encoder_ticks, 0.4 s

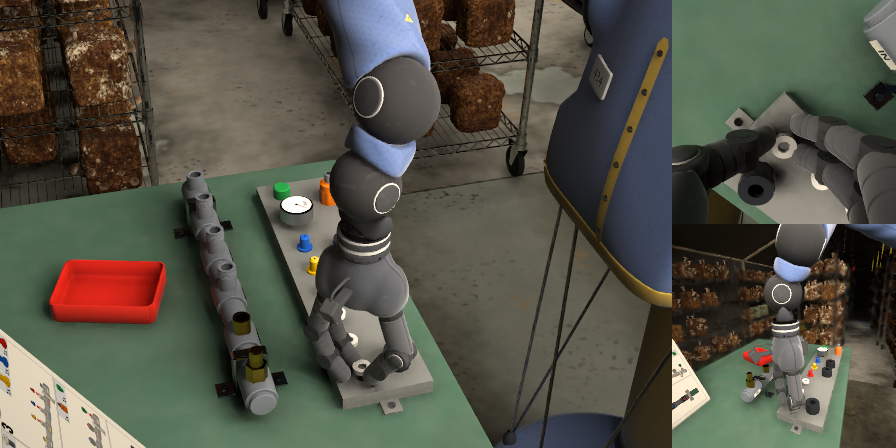R joints 123 -5 -115 108 -54 23 -111, 578 225 25, 0 -1 -100, 68 -73 1, 13, tips 0 -19 175, 15 15 176, -15 18 178. Torso joints 570. Camera 832 1075 862, -21 -79 -58, -97 25 1
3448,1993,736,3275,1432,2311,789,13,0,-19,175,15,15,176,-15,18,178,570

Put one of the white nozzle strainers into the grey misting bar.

3481,2009,747,3276,1427,2346,781,0,0,-15,174,15,14,176,-15,13,176,571
